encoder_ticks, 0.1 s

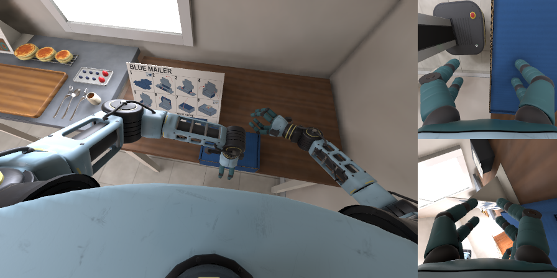R joints 7 46 -36 86 -45 33 -86, 492 -156 933, 51 80 -30, -41 -8 -91, 29, tips 18 -23 131, 19 23 131, -19 23 131, -19 -23 131. L joints 55 8 -101 93 -122 79 88, 291 -50 872, -7 0 -100, 100 -6 -7, 90, tips 19 53 131, 19 -53 131, -19 -53 131, -19 53 131. Torso joints 843. Base. Head 6 66. Camera 112 5 1520, 40 4 -91, 11 -99 0
2125,2568,1638,3026,1538,2422,1074,29,18,-23,131,19,23,131,-19,23,131,-19,-23,131,2674,2137,902,3107,654,2942,3049,90,19,53,131,19,-53,131,-19,-53,131,-19,53,131,843,0,0,2048,2117,2798

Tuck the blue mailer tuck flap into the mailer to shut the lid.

2125,2568,1638,3026,1538,2422,1075,30,19,-23,131,19,23,131,-19,23,131,-19,-23,131,2670,2135,899,3097,654,2936,3045,90,19,53,131,19,-54,131,-19,-54,131,-19,53,131,843,0,0,2048,2117,2797
